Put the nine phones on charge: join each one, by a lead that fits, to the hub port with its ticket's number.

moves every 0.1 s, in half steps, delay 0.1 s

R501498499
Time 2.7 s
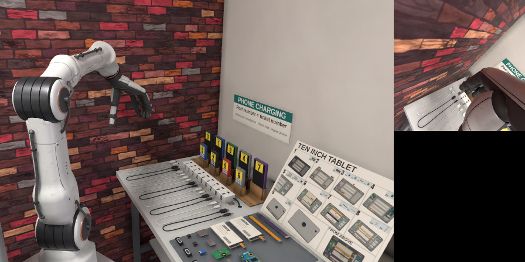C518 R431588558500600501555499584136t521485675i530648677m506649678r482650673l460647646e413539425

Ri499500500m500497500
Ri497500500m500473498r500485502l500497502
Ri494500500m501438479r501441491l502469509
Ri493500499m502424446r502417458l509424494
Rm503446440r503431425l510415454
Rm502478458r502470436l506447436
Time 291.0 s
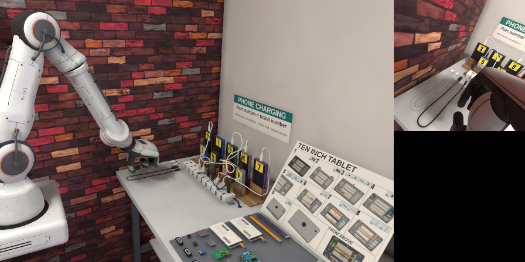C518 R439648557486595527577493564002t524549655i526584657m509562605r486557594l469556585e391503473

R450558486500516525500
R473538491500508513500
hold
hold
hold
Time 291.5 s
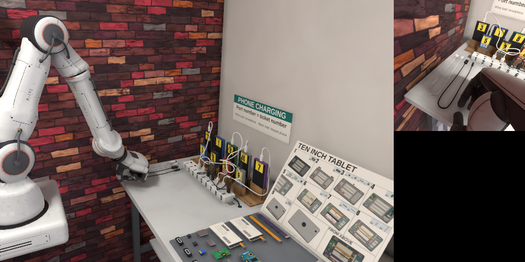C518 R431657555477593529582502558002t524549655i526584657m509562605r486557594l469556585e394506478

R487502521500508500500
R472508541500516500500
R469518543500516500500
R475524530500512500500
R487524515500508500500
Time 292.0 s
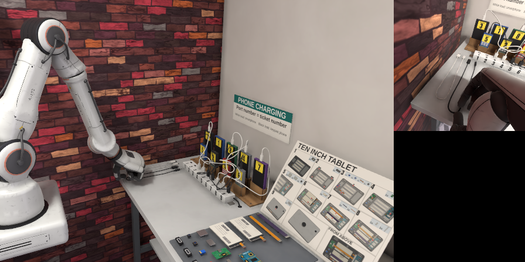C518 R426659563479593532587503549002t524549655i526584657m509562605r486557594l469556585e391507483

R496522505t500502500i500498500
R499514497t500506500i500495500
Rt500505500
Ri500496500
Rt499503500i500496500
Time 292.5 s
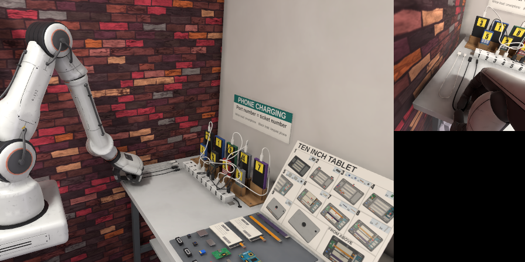C518 R426663565480593532588502547000t525554654i526580656m509561605r486557594l469556585e392510488

Ri500496500
Rt499503501i500496501
Rt499503501i500496501
Ri501496500
Rt500504500i501495499
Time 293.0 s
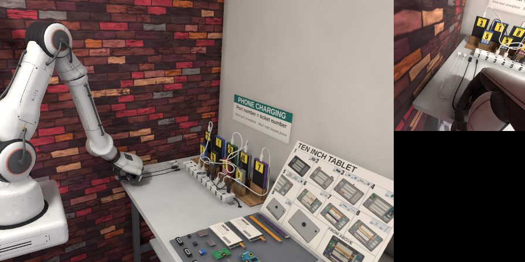C518 R426662565480593532588502547000t525558655i526575657m509561605r486557594l469556585e392510488

Ri501495499
R499506497t500501499i500498499
Rt500504498i501495497m500500498r500500497l501500498
Rt500507496i501492495m500499495r500500496l501501496
Rr500500496
Rm500500495r500500496l501501496
Rm500500495r500500496l501501497
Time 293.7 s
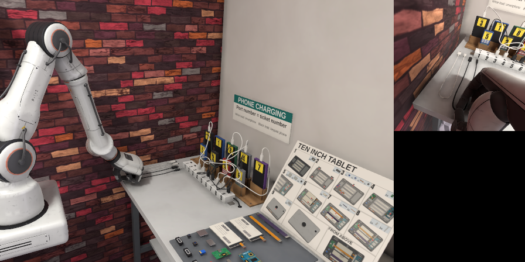C518 R426662565480593532588502547000t525557654i526574657m509561600r486557589l470557580e392510488

Rr500501496l501501497
Rm500500496r500501496l500501497
R499498496m500500496r500501496l500501497
R500490494500498500500m500500496r500501496l500501497
R513488481501490498500m500501496r499501496l500501497
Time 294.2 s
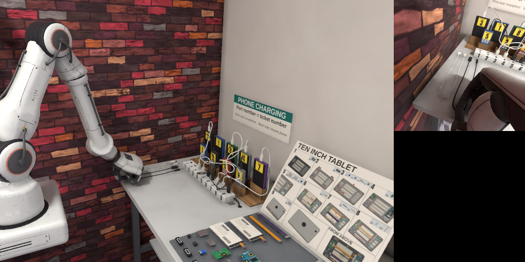C518 R426662564480593532588503547000t525557654i526574657m510561593r486558583l470558576e392510488

R528488465501482498500t500506498i501494497r499501497l500501497
R538494454503476499500t500505498i501495497m500502498r499502498
R536496453504474501500i501494497m500502498
R535500452502476501500t500506497i501493496r500502499
R536500453499476502500t501507497
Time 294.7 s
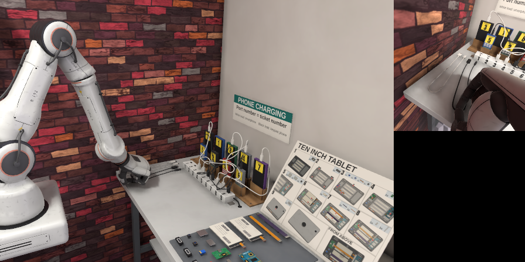C518 R433661555476593529578501563000t525558655i526575657m510564589r486560580l469560572e398508482

R536498455499474502500t501508496i502492495
R536500455499472502500
R530506459497474501500
R520506471496482501500t500506497i501494496m500500502r500500501l501499501
Rt500500498i500500498m499499508r500500505l501498505
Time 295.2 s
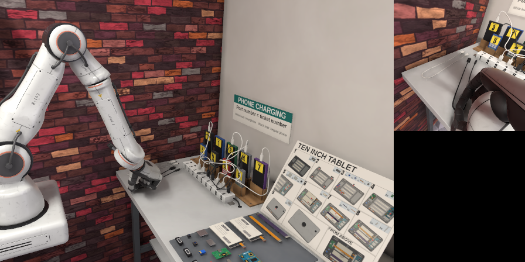C518 R442662543469593521561502579000t525558655i527575657m510564589r486561579l469560572e408510475

R499498496500498500500t499494499i498507499m499498512r500497511l501497510
Rt499492500i498509500m499498512r500498507l501498506
Rt500493501r500499504l500499503
Rm500500503r500500503l500500502
Ri500501500m500500503
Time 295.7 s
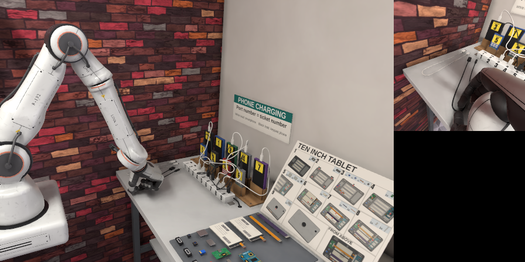C518 R443662542468593520559503580001t524550654i525583657m509561603r486558589l469556580e409511475

Rr500500503l500500502
Rr500499502l501500502
Rr500499502
R500482500l501499502
R501454503502502501500
R508448513508514501500
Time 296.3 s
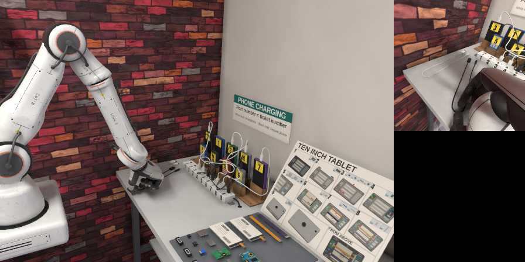C518 R443657542468592521560502580002t525549655i525584657m509561606r486557594l470555585e406509473

R517468526515530501500
R520486534518538502500
R522492537517538499500
R522494537514536496500
R522494537513534494500
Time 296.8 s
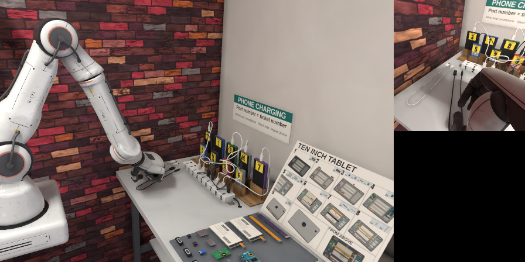C518 R449652553478588542581493558002t525549655i525584657m509561606r486557594l470555585e403508475

R524494537509534490500
R522494537506532489500
R521496538506532489500
R520498536504534489500
R517500533499534489500
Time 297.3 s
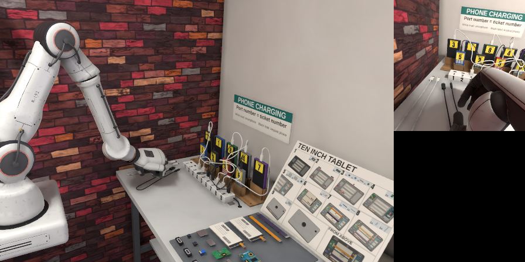C518 R456650563497586551593483533002t525549655i525584657m509561606r486557594l470555585e400509481

R515502532497534491500
R515504530498534493500
R513506530497536495500
R513508530496538499500
R513506532496540501500
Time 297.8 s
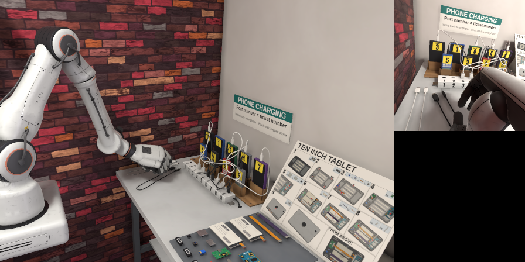C518 R461651571518586548598479502002t525549655i525584657m509561606r486557594l470555585e396513493

R513506532496542505500
R512506529499544510500
R513506530501546515500
R513504530504546520500
R513504530508546526500
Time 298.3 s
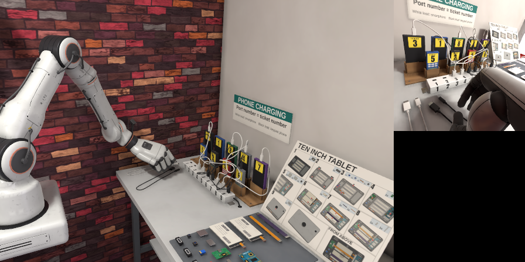C518 R466652580527588538592488463002t525549655i525584657m509561606r486557594l470555585e393520504

R512504527510542528500
R507504517506526521500
R503500505
hold
R501496498501500498500
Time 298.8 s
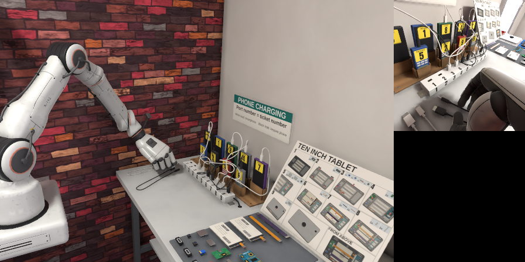C518 R467654585521590537581505441002t525549655i525584657m509561606r486557594l470555585e395525508

hold
R498498499500500500500
hold
hold
R510520516502504501500
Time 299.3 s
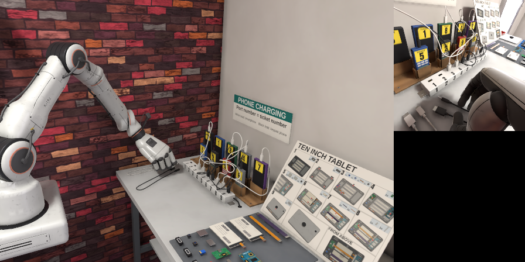C518 R467654585521590537580505441002t525549655i525584657m509561606r486557594l470555585e395525508

R517542531502510501500
R513546523
R504528508
R499512497
hold
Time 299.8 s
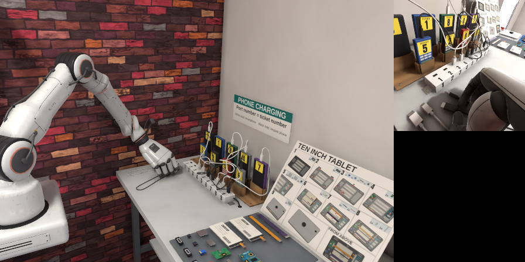C518 R470662590523590536578506437002t525549655i526584656m509561606r486557594l470555585e398533515

hold
Rt500503500i500498500
Rt500505500i500495500
R499500497
Rt499504500i500496500
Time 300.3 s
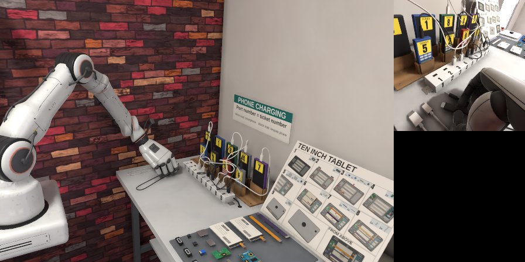C518 R470662590523590536578505437000t525553655i526581656m509561606r486557594l470555585e398533515

R499500497t500503500i501496500
Rt500503500i501496500m500501500
Rt500503500i500496500
Rt500503500i500496500
Rt500501499i500498499l500500499
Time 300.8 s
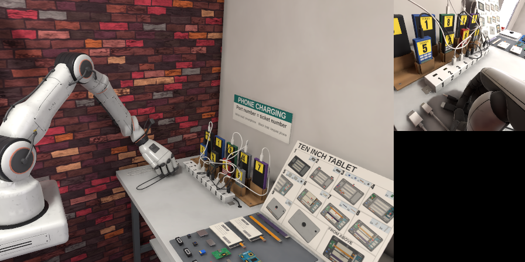C518 R470662590523590536578506437000t524557655i526577657m509562605r486557594l470555585e398533515

Rt501504498i501495498m500500497r500500497l500501497
Rt501505497i501495497m500499495r500500496l501500496
Ri501494497r500500496l501501496
Rt501506497m500500495r500500496l501501497
Rt501507497i501494497m500500496r500501496l500501497
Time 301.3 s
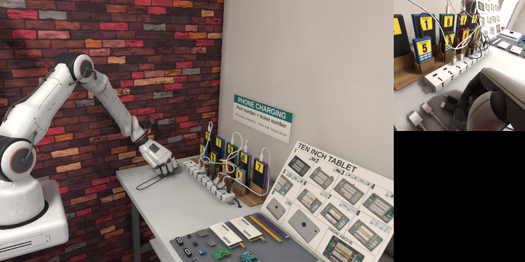C518 R470662590523590536578506437000t525557655i527576656m509561601r486557589l470556580e398533515

R499498497i501493497m500500496l500501497
R499490497t501508496i501492496m500501497r499501497l500501497
R499480497
R499464497t501509496m500501497r499501497l500501497
R499458497t501506497i501495497m500500496r500501497l500501497
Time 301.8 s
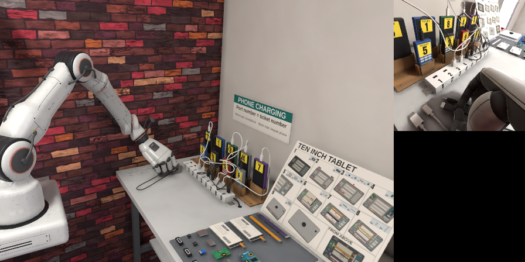C518 R470660590523590537578506437000t524557655i526576657m509562595r486558584l469558576e398532514

R499470497m500500496r500501497l500501497
Rm500501497r500501497
R501498498i501494497m500501498r500502498
Ri501495497m500501498
hold
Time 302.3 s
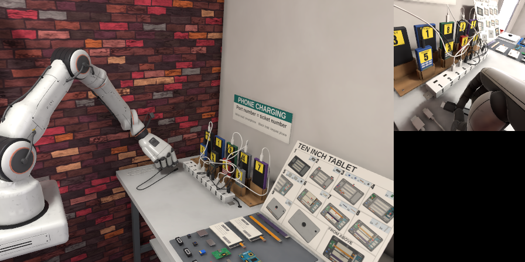C518 R470655590523590536578506437000t524557655i526576657m509564590r486560580l469559573e397529512

R497492491r499501499
R487460462498498499500
R474424431498496499500
R469404416499496497500i501494497
R470404417499496496500t501508496i501493496
R473400428502494494500t501509496i501492496
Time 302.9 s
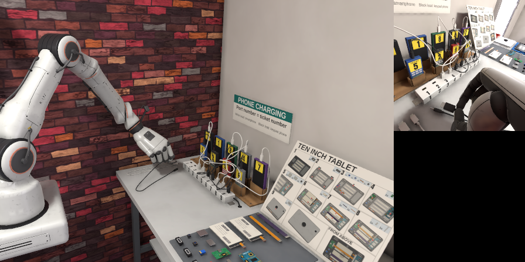C518 R466642578523590537579504439000t524557655i526576657m509564589r485561580l469559573e392516499

R474392437504492493500t501510495i502491495
R478386451509492490500t502511494i502490494
R480378464512492489500t502513493i503488493
R485376476513492487500
R489376484514490483500
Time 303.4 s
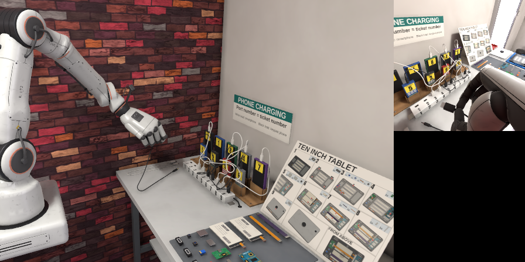C518 R459612563527585545584502445000t525557655i527576657m509564589r485561580l469559573e379501471

R491374489511484478500
R495374490507480473500
R501374492500476466500
R507378492494474460500
R510384495490472455500
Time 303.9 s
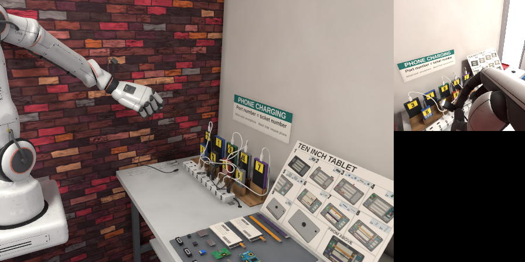C518 R458578561537574556590486459000t524557655i529575656m509564589r485561580l469559573e369498446

R512396496484472453500
R512410496478476451500
R512424496476478450500
R509440497472480451500
R510448495469482452500
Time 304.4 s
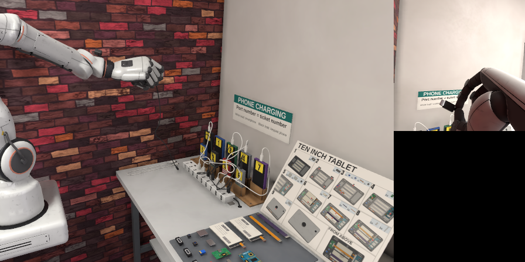C518 R462549559555564554579439491000t524557655i529575656m509564589r485561580l469559573e364499433

R508458494469484454500
R508464496469484454500
R508468496467486453500
R506474494464488455500
R506478494464490455500
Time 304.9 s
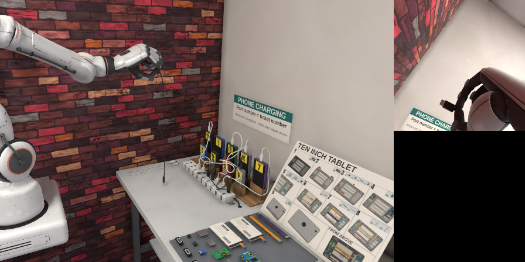C518 R465539558572553544549416521000t524557655i529575656m509564589r485561580l469559573e361500431

R506482494464490457500
R506486496464490457500
R506484494464490457500
R506486494464492457500
R506488494464492457500
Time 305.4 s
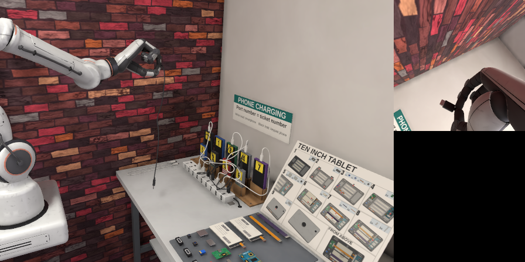C518 R467533556587534535510417554000t524557655i529575656m509564589r485561580l469559573e359500431

R506492496463492458500
R506496496461494458500
R508504496461494458500
R511520497460494462500
R516550501457492469500
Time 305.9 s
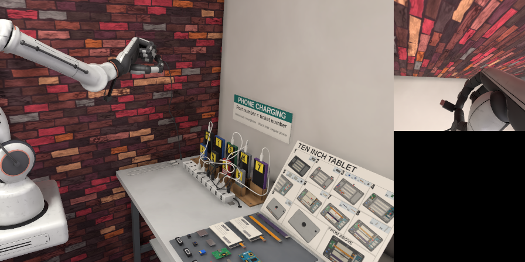C518 R469531555594508532477445580000t524557655i529575656m509564589r485561580l469559573e356500432

R521580507457492477500
R531598514462494488500
R543606523468496496500
R558600534474498502500
R571592540480500504500
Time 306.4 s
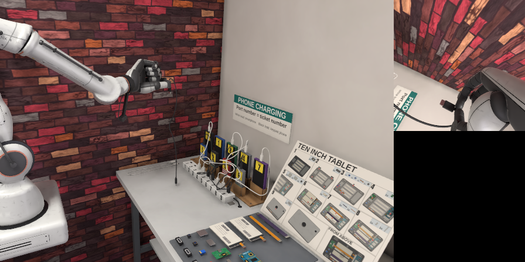C518 R476552559593502536465483592000t524557655i529575656m509564589r485561580l469559573e364498443

R572588543483500507500
R564594542485498508500
R549600537486498510500
R533606534488496511500
R519610532489496513500
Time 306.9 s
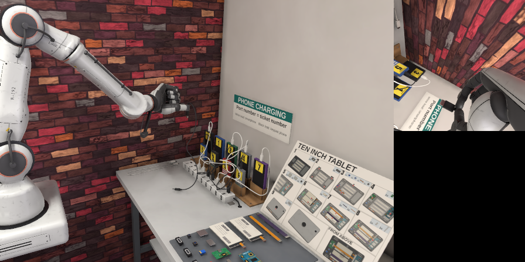C518 R494579571593514535465497594000t524557655i529575656m509564589r485561580l469559573e387500464

R510614528489498513500
R503616528489496513500
R500616532489496513500
R497612535490496511500
R496608539492494510500
